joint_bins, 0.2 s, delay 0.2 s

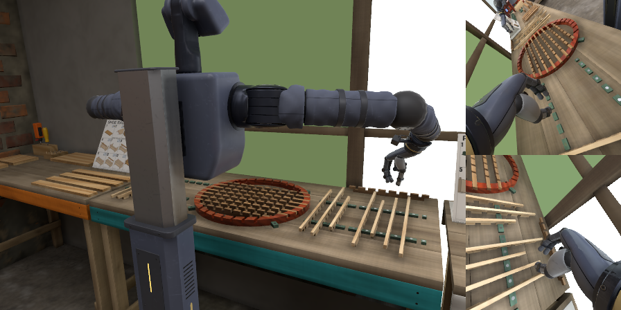R joints 83 69 -103 63 133 -55 -71, 555 -491 883, -1 0 -100, 68 74 0, 24, tips 15 27 124, 23 67 126, 6 67 126, -10 40 66, -21 39 59. L joints 79 77 -90 87 126 -74 -89, 450 400 914, 0 0 -100, 0 100 0, 24, tips 14 -27 124, 24 -66 126, 6 -66 125, -9 -40 66, -22 -39 59. Torso joints 691. Base. Camera -693 -573 1269, 83 50 -23, 50 -86 -4

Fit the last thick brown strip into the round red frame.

133 111 112 120 103 158 198 66 128 128 128 128 128 128 128 128 128 128 128 128 128 128 128 128 128 128 128 128 128 128 64 128 128 128 128 128 128 128 128 128 128 128 128 128 128 128 128 128 128 128
